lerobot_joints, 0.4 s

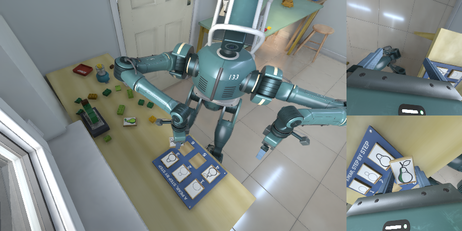R joints 107 30 -106 113 -79 78 -40, 389 -81 82, 0 -1 -100, -87 -49 1, 54. L joints 124 80 -108 140 -79 98 -57, 290 300 139, 4 8 -100, 89 -45 0, 110. Torso joints 250. Base. Camera 797 42 798, -59 -22 -78, -40 91 5
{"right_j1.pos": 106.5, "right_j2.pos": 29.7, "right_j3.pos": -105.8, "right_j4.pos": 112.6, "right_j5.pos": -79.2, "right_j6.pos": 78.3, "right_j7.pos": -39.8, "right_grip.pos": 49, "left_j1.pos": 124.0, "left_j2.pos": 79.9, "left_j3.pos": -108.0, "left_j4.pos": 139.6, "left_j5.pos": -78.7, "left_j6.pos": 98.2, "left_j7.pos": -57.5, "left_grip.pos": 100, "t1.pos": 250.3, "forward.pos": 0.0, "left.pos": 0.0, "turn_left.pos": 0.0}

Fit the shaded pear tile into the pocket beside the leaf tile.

{"right_j1.pos": 104.5, "right_j2.pos": 18.6, "right_j3.pos": -103.8, "right_j4.pos": 104.1, "right_j5.pos": -78.7, "right_j6.pos": 78.2, "right_j7.pos": -54.1, "right_grip.pos": 42, "left_j1.pos": 123.9, "left_j2.pos": 80.0, "left_j3.pos": -108.1, "left_j4.pos": 139.7, "left_j5.pos": -78.9, "left_j6.pos": 98.1, "left_j7.pos": -57.5, "left_grip.pos": 100, "t1.pos": 251.1, "forward.pos": 0.0, "left.pos": 0.0, "turn_left.pos": 0.0}
